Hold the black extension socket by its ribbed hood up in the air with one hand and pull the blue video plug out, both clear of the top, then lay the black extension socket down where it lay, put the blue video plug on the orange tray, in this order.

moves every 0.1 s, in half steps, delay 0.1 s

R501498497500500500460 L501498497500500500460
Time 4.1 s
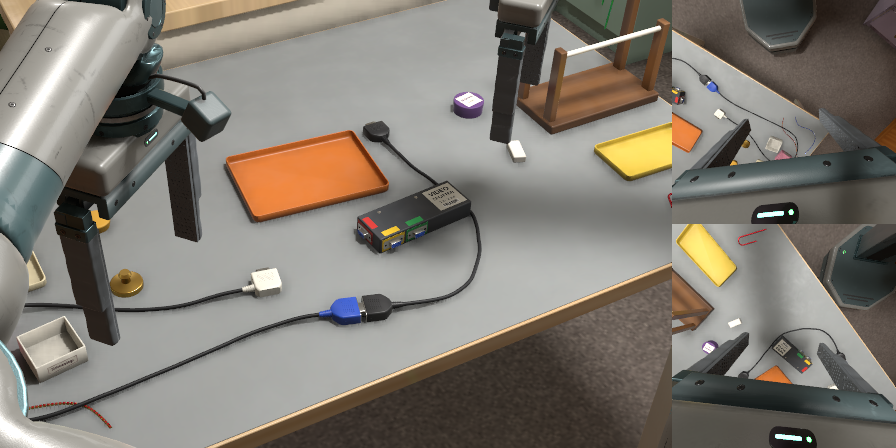C541 R553671499500600500461500408128e635584482 L457650400500600500461500408128e447596317

R497500493501498502460 L505502502501506502460
R489502485502496504460 L511508511502518504460
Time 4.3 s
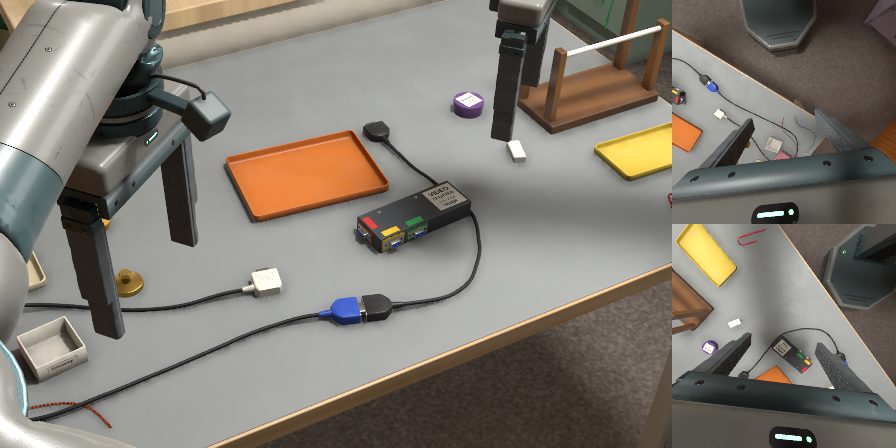C541 R553671499500600500461500408104e635584482 L457650400500600500461500408098e447596317

R479508470502490506464 L521520526504538505466
R465516456503484507500 L533532543505560507500
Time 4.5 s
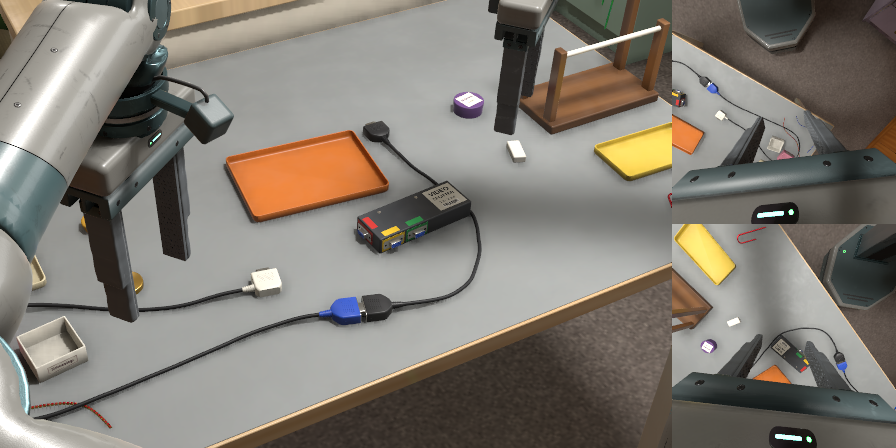C541 R553671498499600500462500408065e635585482 L457651401499600500456500410059e447596317

R455522443505478511500 L542542556508576510500
R447526435505476513500 L548548565511586511500
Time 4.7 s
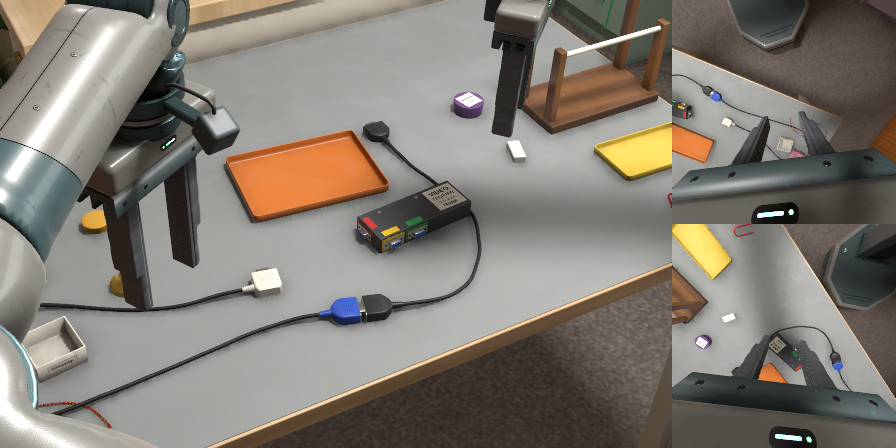C541 R550672495497600501466500406054e635586483 L460654405498600502442500418054e447598320

R446526431503474514500 L550550568513592510500e506542547
R445524429503474514500 L551550568512594508500e506546547
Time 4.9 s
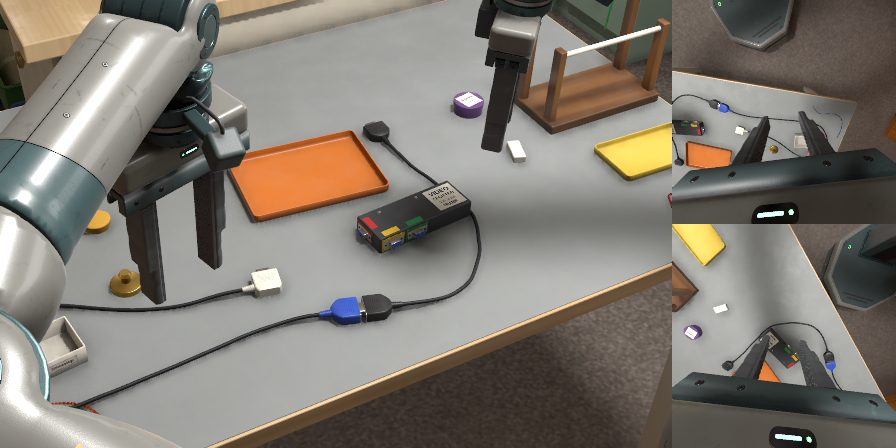C541 R546675490494600502472501404054e633587485 L463658410496600505425500434054e448601323

R443526430502474514500 L550550568514594507500e507546543
R444526432502474514500 L551552568515592505500
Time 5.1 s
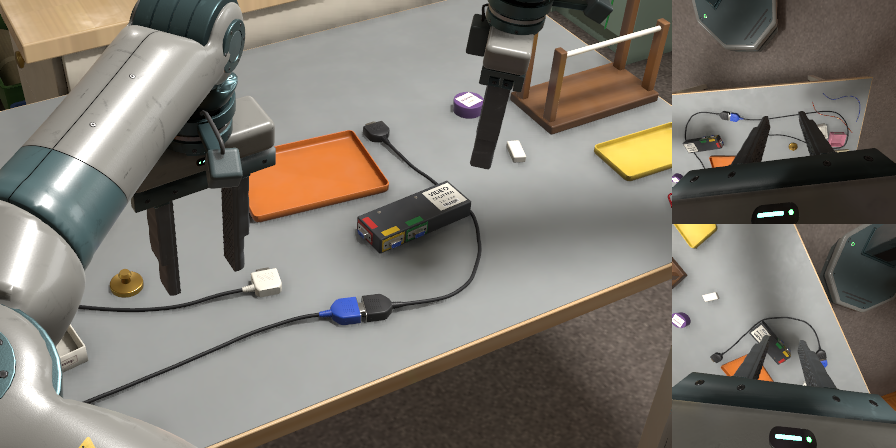C541 R541677485490600503479501402054e631590487 L467662416495599509411500455054e448604327

R444528432502474514500 L551552568516592502500
R445528434502476514500 L551552568516592502500
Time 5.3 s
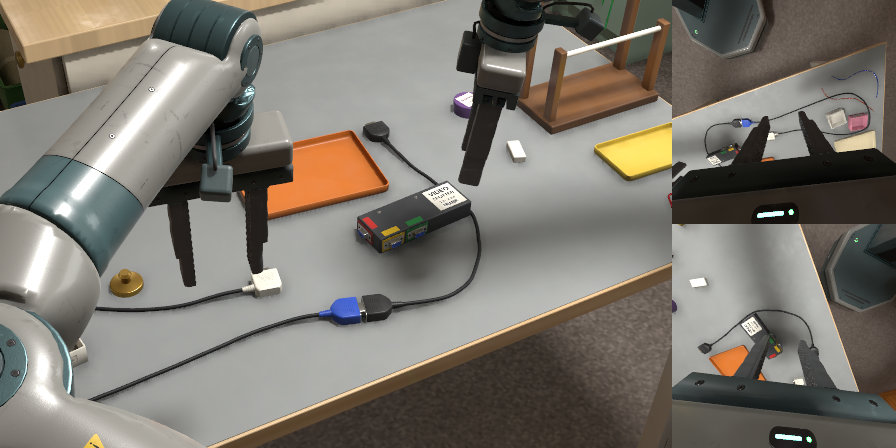C541 R537679480487599503486501401054e629592489 L471666421497599514402500478054e449607330

R443532435500476515500 L550550568517594499500
R442536437499478513500 L551550568516594498500
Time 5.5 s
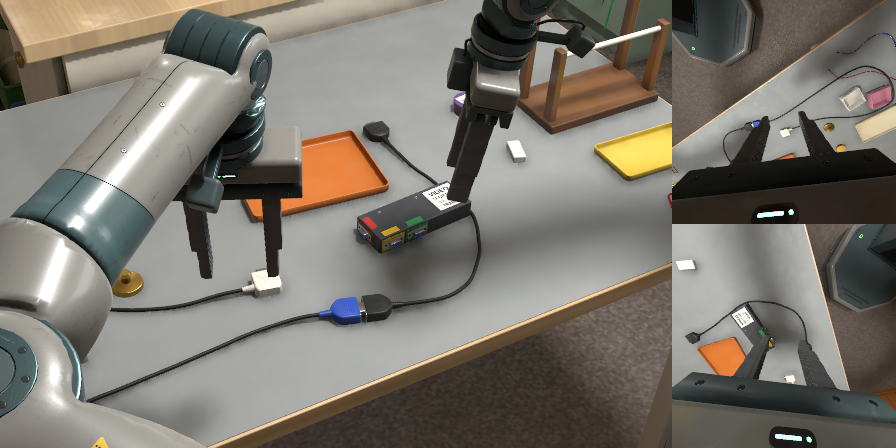C541 R533681475483599502492501400054e626594491 L475670427501598518400500503054e449612333

R443540441499478513500 L551554568516592496500
R445542445499480513500 L554558569515592494500e525572557
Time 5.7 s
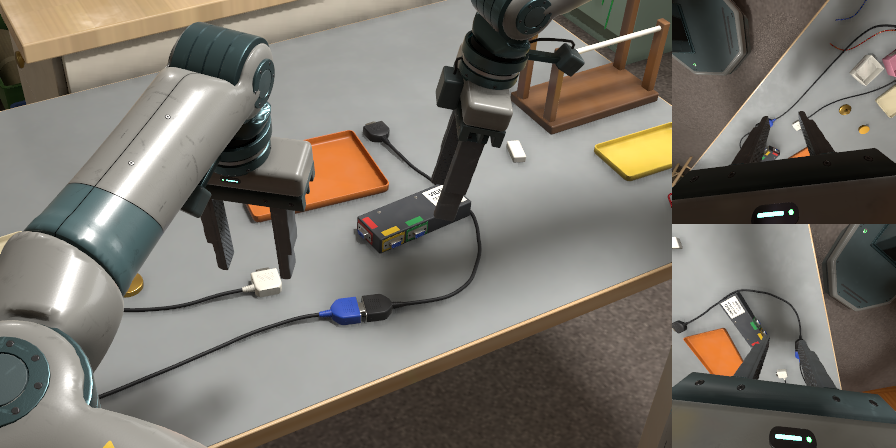C541 R528684470480598501498501400054e621595493 L478674432507598521404501528054e450618336

R446544448498480512500 L556562568514592492500e532572563
R447546455498482512500e424492514 L561566566514594492500e541570568
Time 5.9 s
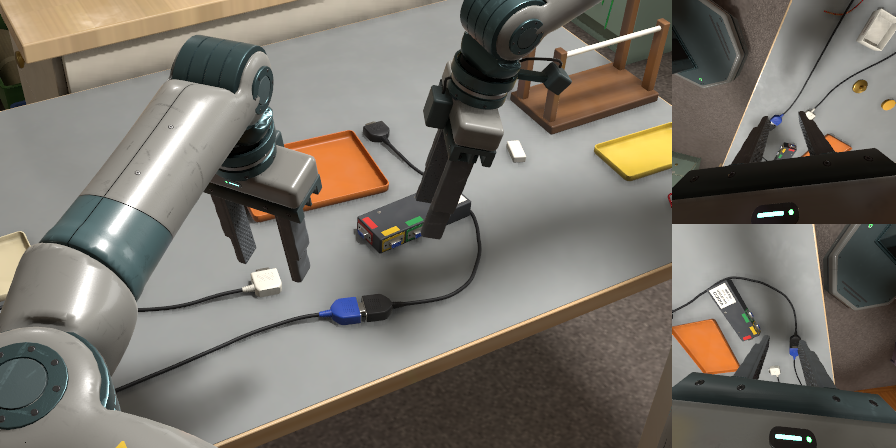C541 R524688466477597500504501400054e616595494 L482679438514597522414501551054e451623340

R448550458497484510500 L568572565513592490500
R451552464499486509500 L571582562513592488500
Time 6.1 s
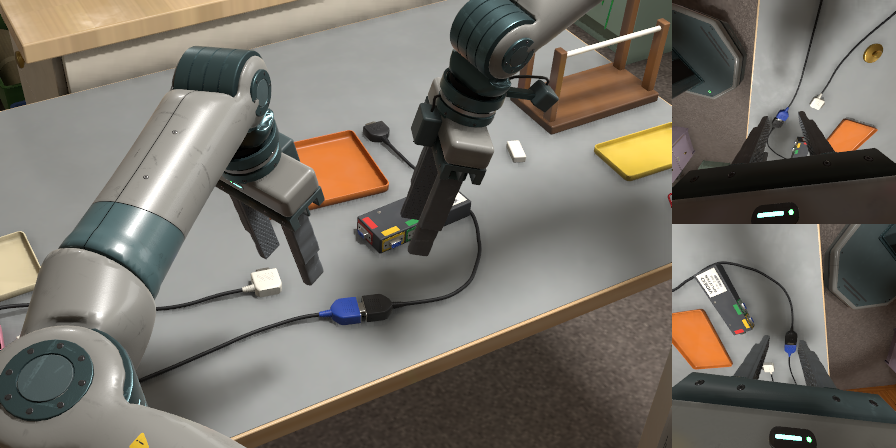C541 R520692463474597498508500400054e610593495 L487684443522596520429501571054e454628345

R452552468499488509500 L573584557511586489500
R456550472499488507500 L572584550508578488500
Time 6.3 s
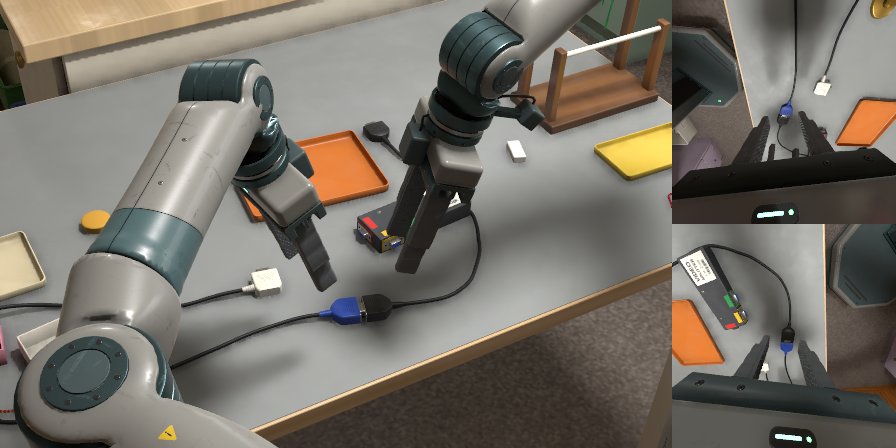C541 R516696460473596497512500401054e604593496 L492690448529594516449501586054e458634352

R463544478499490507500 L563574537505562491500
R473534483 L547556526504544494500
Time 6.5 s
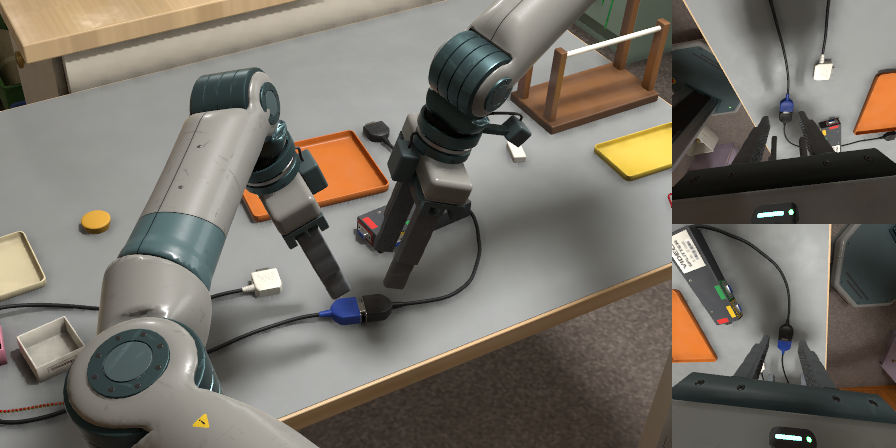C541 R512700458471596496515500401054e597593496 L498697453535593511468501595054e464640358

R483520490 L531534513503526497500
R493510492
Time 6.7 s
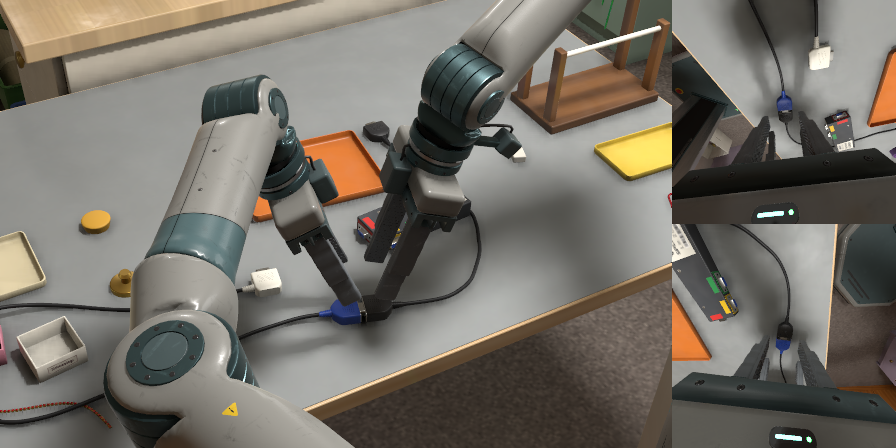C541 R510703457470595495517500401054e593593497 L501702455538592507479501598054e470644364

L506506500
hold
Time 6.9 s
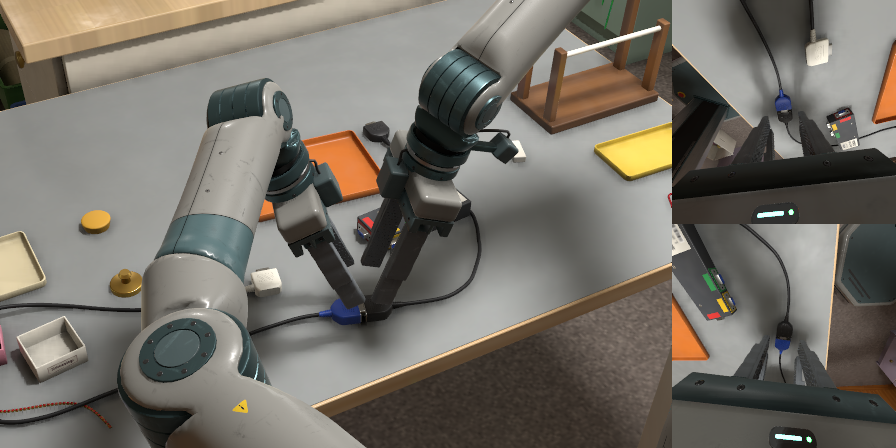C541 R509704457470595495517500401054e591594497 L502703455539592507482500598054e472645365

hold
hold
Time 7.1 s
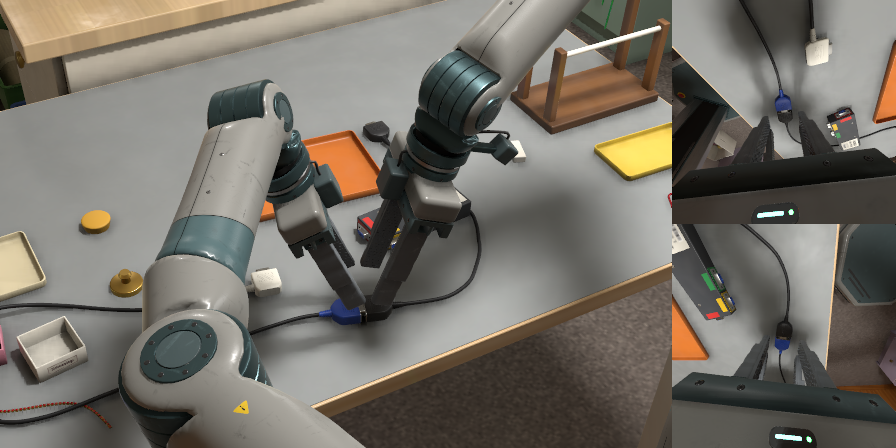C541 R509704457469595495517500401054e591594497 L502703455539592507483500598054e472645365

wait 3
R500496496 L502496495
hold
hold
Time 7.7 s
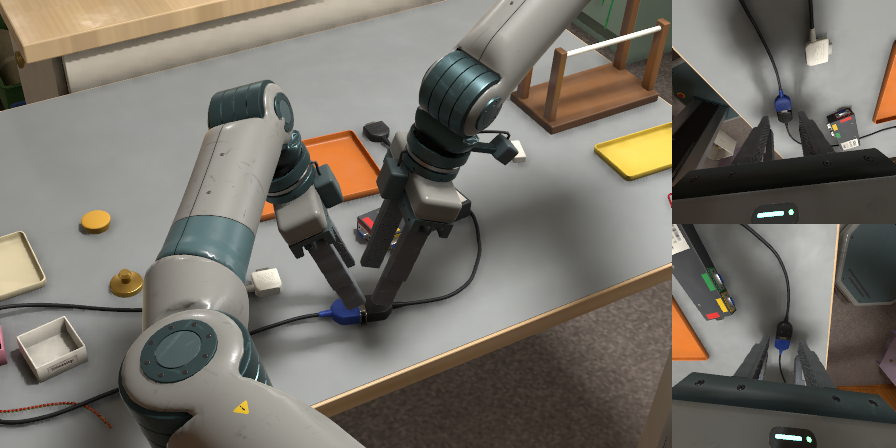C541 R509704457469595495517500401054e591594497 L502704455539592507483500598054e472645365

R501496497
L501496497
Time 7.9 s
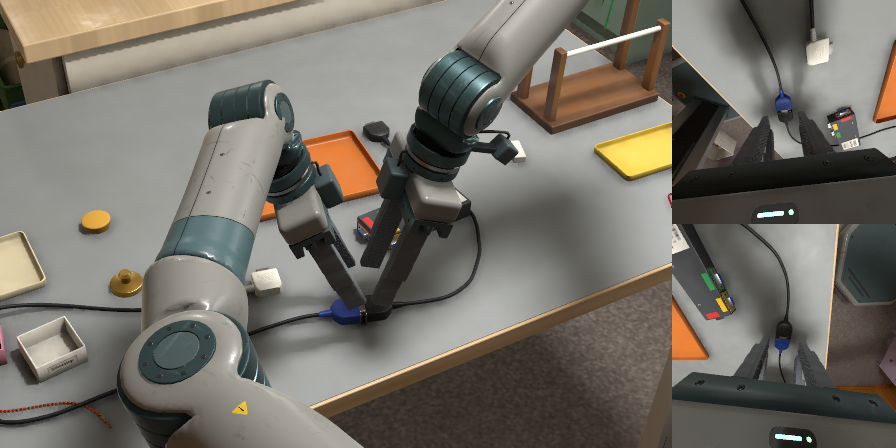C541 R509704456469595495517500401054e591594497 L503703455539592507483500598054e472645365

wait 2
R502518499 L502516499501500502500
R502538499500498500500 L500536500
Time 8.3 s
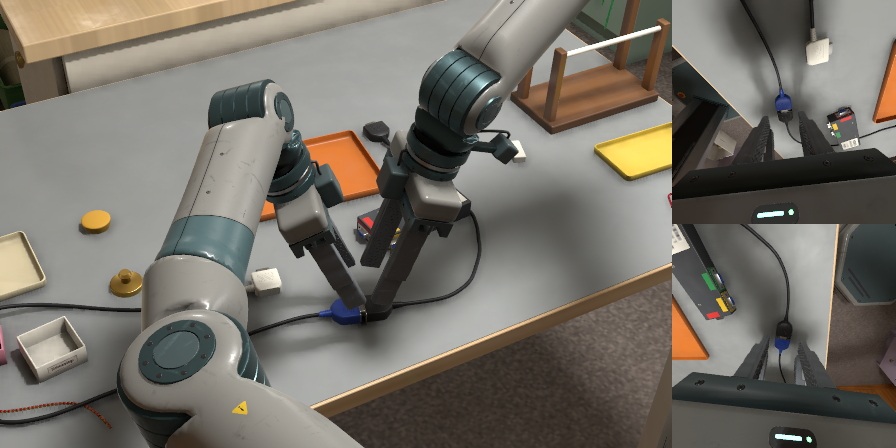C541 R509703456469595495517500401054e591594497 L502703455539592507483500598054e472645365

R502554499 L500556500
R502560499 L500560500e513530505
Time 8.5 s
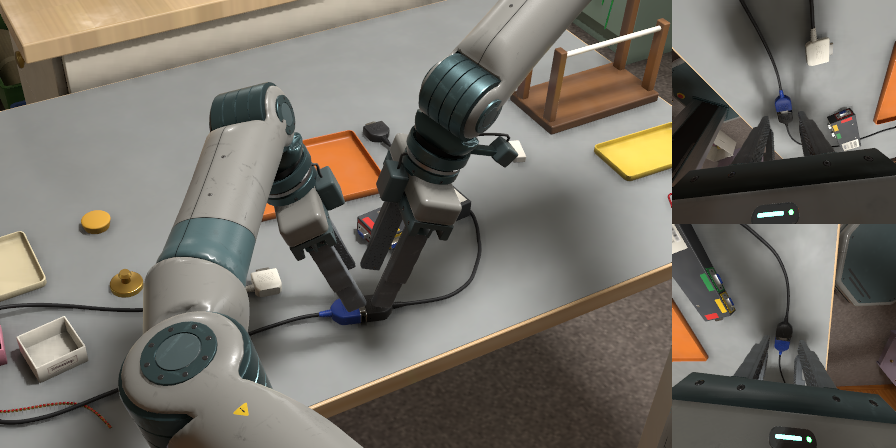C541 R509706457469595495517500401054e590595497 L503705455538592507483500598054e472646365

R501548497 L501550497e510524504
R501534497 L501534497e509514505
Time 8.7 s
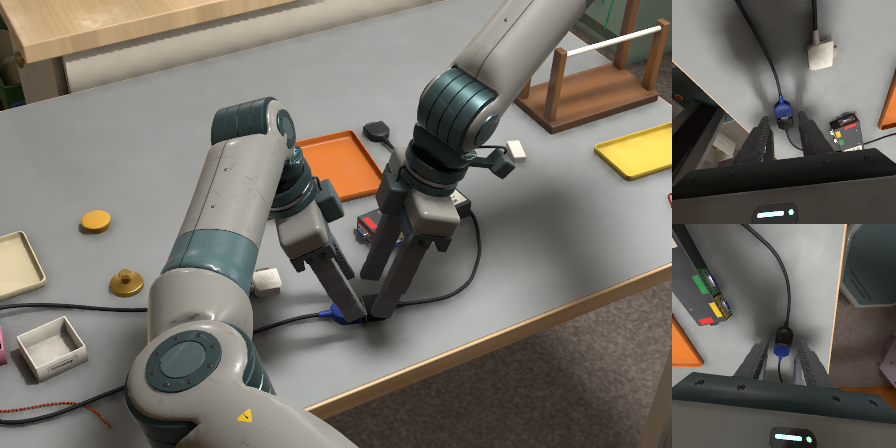C541 R509710457470595494518500402054e588598498 L502710456538592507483500598054e473649365

hold
hold
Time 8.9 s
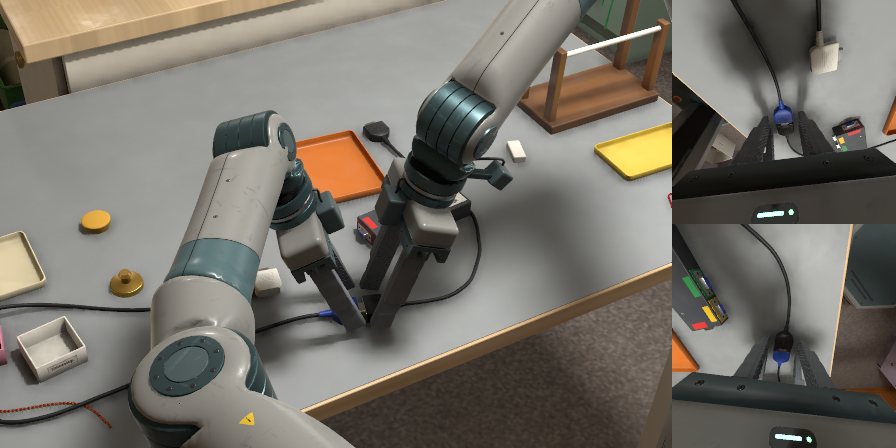C541 R509714457470595494518500402054e587600499 L503714456538592507483500598054e473650365

hold
R501498497500500500460 L501498497500500500460
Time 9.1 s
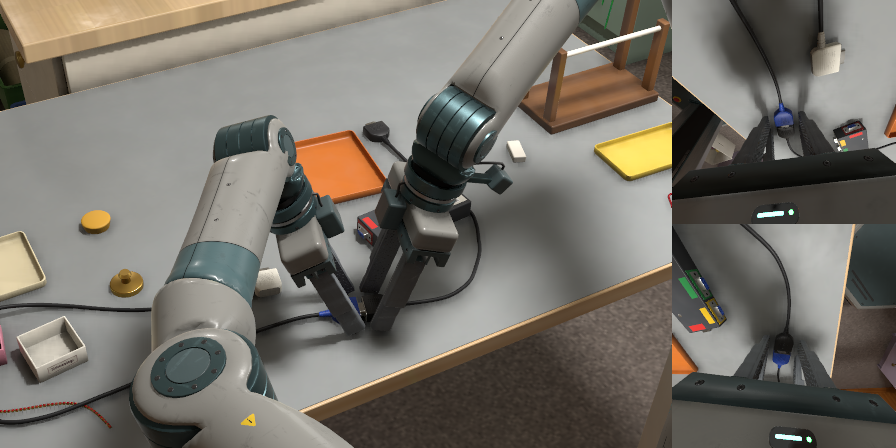C541 R509715457470595494518500402054e586600499 L502715456538592507483500598054e473650365

R501498497500500500460 L501498497500500500460
R501498497500500500460 L501498497500500500460
